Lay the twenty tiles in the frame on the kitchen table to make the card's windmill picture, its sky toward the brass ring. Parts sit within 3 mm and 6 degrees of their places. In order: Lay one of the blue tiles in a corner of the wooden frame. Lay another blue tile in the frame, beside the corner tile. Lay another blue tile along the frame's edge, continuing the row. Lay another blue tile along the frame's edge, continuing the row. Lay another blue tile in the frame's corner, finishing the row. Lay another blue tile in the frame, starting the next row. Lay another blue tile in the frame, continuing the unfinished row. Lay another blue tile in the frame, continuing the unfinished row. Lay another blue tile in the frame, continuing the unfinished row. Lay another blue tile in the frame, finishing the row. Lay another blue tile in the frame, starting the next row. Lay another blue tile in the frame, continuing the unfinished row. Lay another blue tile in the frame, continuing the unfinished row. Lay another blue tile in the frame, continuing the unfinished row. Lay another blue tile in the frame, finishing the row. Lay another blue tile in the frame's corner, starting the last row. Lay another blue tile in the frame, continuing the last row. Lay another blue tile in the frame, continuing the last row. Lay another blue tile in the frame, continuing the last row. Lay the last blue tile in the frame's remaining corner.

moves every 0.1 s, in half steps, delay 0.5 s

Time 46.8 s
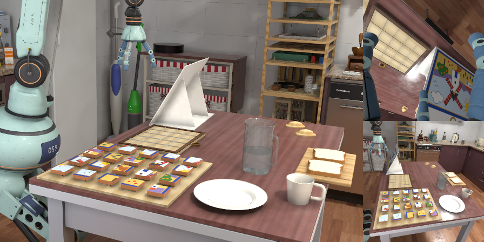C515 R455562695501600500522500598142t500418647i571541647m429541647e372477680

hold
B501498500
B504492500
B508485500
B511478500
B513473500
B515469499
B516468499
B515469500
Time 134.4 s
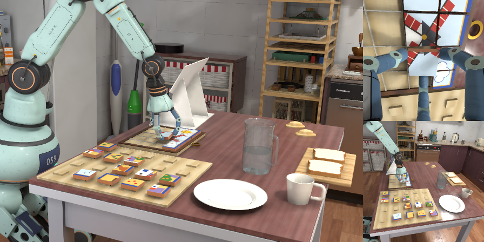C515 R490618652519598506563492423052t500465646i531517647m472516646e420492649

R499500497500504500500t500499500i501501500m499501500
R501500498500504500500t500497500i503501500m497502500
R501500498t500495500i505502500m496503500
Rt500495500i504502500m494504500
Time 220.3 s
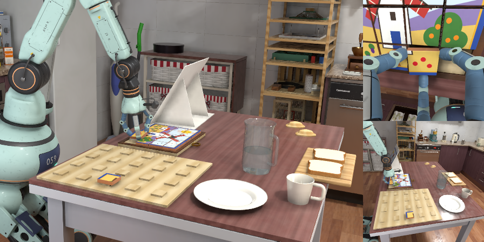C515 R464621661515598513424520438054t500463647i531518647m472516646e409486650

R500488500
R499474497
R497464481499500502500
R497460460
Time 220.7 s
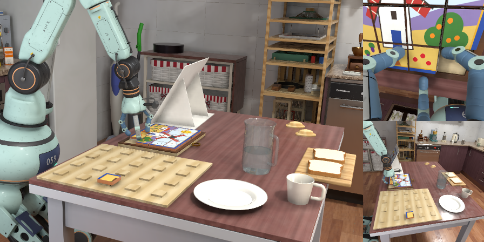C515 R464621661515598513425520437065t500459647i535520647m466520646e409486650

R495464429497500503500
R491470403495500507500
R490478389494502508500
R491484383492502508500
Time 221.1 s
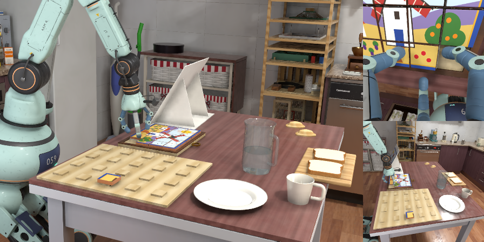C515 R464617660515598513425520437066t500459647i535521647m465520646e406484650

R490490381492500510500
R490494381492500510500
R490498381490502509500
R490500381490502509500
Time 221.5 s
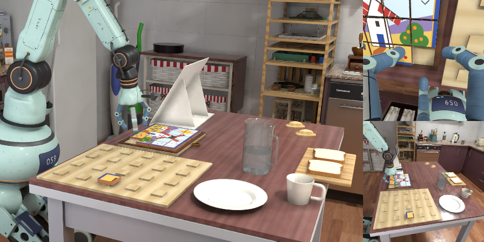C515 R462610643512599511424516437066t500459647i535521647m465520646e400482647

R490502381492502510500
R490506379492502508500
R490510379
R489512382497500503500
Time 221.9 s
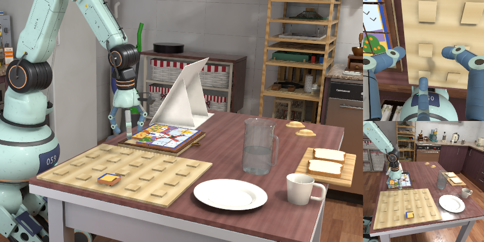C515 R460607617506600506423509437066t500459647i535521647m465520646e401483642

R489514382
R490518385
R492524401
R493526423498502499500
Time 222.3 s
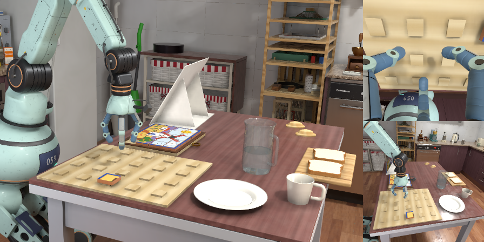C515 R458608591501600502422502438066t500459647i535521647m465520646e407487633

R495526450
R497524475
R499514491
hold
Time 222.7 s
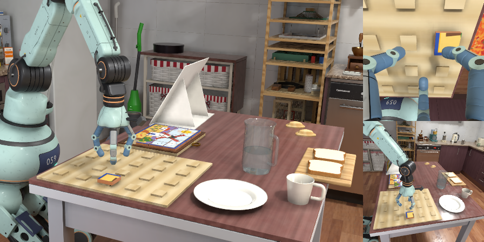C515 R456611566500600501422501438066t500459647i535521647m465520646e412494620

R500500500
hold
R500502500
R500510500
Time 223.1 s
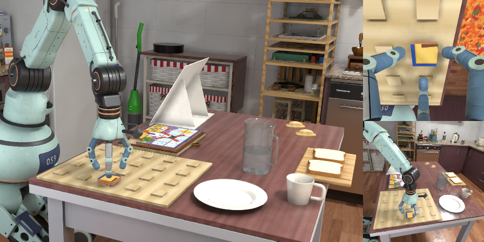C515 R455616556500600501421501439066t500459647i535521647m465520646e414500611

R500518500500498500500
R500522500
R500522500i500499500
R500516500t500504499i495497499m505497499
R500510500t500505500i496498500m504498500
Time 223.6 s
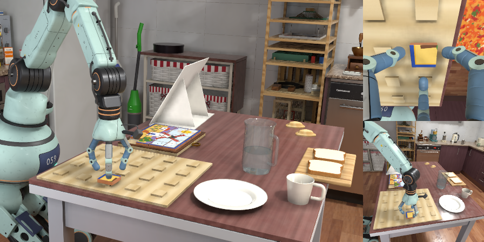C515 R455617556500600501421500439066t500459647i535521647m465520646e414500611

Rt500506500i496498500m504498500
Rt500504499i495497499m504498499
Rt500506499i492495498m507496499
hold
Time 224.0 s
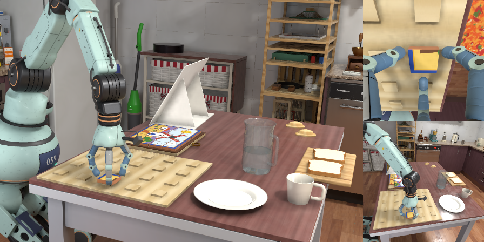C515 R455621556500600501422500438065t500459647i535520647m465520646e416502609

Rt500506499i493494498m505497499
hold
R500490500
R499476502
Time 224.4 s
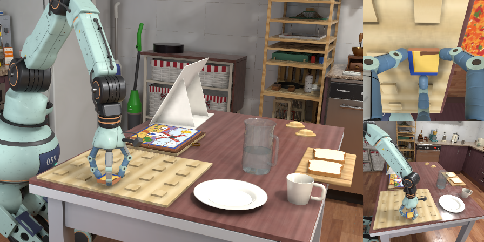C515 R455622556500600501422500438054t500465646i531518646m470517646e416503609

R501462518498494499500
R503454540500486500500
R505456571499476502500
R506464598500464500500
R506474615502452501500
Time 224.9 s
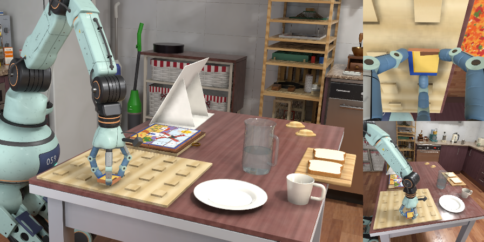C515 R455621556500600501422500438052t500465646i530518646m472516646e416503609

R507482618502444501500
R507488618501442498500i494493498
R506492620502440496500
R506496620502440494500
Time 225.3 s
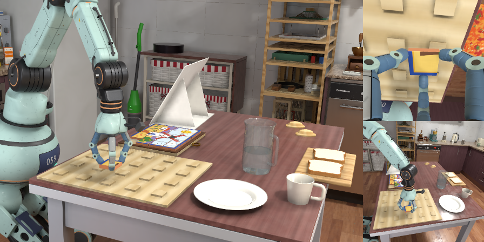C515 R455613565500600500429500430052t500465646i530518646m472516646e412496618

R507498622502440490500
R506502620500440489500
R505508622498438488500
R506512620498440488500
